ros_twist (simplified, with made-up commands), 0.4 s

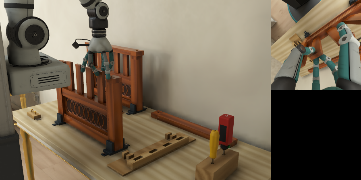R 352 35 335, -1 -2 -100, 99 17 -1, 18, tips 0 -17 146, 90 -29 145, 9 15 145, -9 14 145, -91 -31 144. Base. Camera -218 -1112 650, 52 80 -30, 84 -55 -1

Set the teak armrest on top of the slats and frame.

twist: {linear: {x: 0.001, y: 0.001, z: 0.016}, angular: {x: 0.00, y: 0.00, z: 0.00}}
gripper: {position: 0.033}
thumb: {thumb_x: 0.000, thumb_y: -0.013, thumb_z: 0.003}
index: {index_x: 0.035, index_y: -0.012, index_z: -0.024}
middle: {middle_x: 0.007, middle_y: 0.009, middle_z: 0.006}
ring: {ring_x: -0.008, ring_y: 0.009, ring_z: 0.003}
little: {little_x: -0.039, little_y: -0.011, little_z: -0.028}
cmd_vel: {linear: {x: 0.000, y: 0.000}, angular: {z: 0.000}}
